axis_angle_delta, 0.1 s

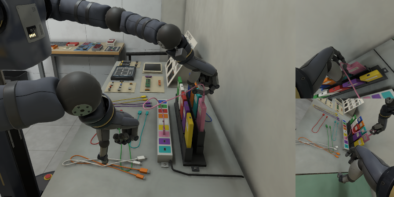R 444 -347 914, 0 0 -100, 42 91 0, 44, tips 15 6 120, 15 87 121, 6 43 74, -10 40 66, -22 39 60. L 696 -107 954, 9 3 -100, -99 -6 -9, 0, tips 18 -38 106, 19 -53 108, 7 -45 62, -10 -42 56, -22 -41 51. Base. Camera 536 -781 1265, -3 90 -44, 100 4 1

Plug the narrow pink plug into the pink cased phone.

right position: 0.1 -0.1 -0.1; rotation: 0.20 0.98 -0.01 0.1; gripper: 4.4; thumb: 0.0 0.0 0.0; middle: 0.0 0.0 -0.1; ring: 0.0 0.0 0.0; little: 0.1 0.0 0.0
left position: -0.1 0.0 -1.5; rotation: 0.38 0.92 -0.07 0.6; thumb: 0.4 -2.4 -1.7; index: 0.6 2.3 -1.8; middle: 0.0 0.0 0.0; ring: 0.0 0.0 0.0; little: 0.0 0.0 0.0
base: 0.0 0.0 0.0
